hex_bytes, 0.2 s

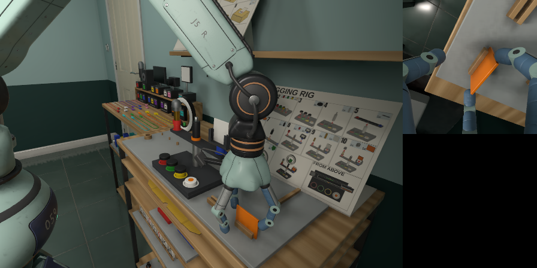R 83 315 353, 0 100 0, 80 0 60, 69, tips 0 -42 147, 37 21 147, -37 21 146. Base. Camera 1195, 0 35 94, 100 -1 0

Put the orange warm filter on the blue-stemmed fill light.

8008008008008008009A18008307F47B87DD7F483F7D67F4800800800
